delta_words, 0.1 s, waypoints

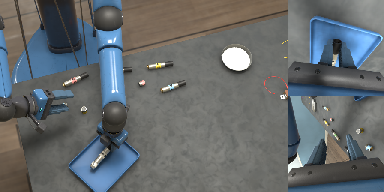R -199 1392 642, 76 53 38, -35 82 -45, 50. L -52 1518 535, -7 99 -10, 79 0 -61, 19. Base. Camera 1553, 4 90 43, 100 -4 0

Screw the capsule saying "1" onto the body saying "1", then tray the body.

R right 0 L down 8 tipaway 0 close 19 B501500500
